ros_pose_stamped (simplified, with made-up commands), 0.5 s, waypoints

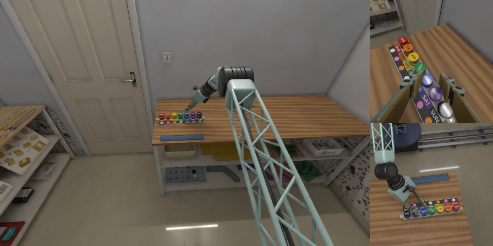R 1218 95 107, 37 44 -82, 77 -64 0, 50. Camera 66 205 870, 78 -5 -62, -6 -100 0
pose: {position: {x: 1.2180, y: 0.0945, z: 0.1069}, orientation: {x: -0.864, y: -0.403, z: -0.272, w: 0.126}}
gripper: {position: 0.0498}

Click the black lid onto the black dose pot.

pose: {position: {x: 1.2184, y: 0.2203, z: 0.1018}, orientation: {x: -0.864, y: -0.404, z: -0.273, w: 0.126}}
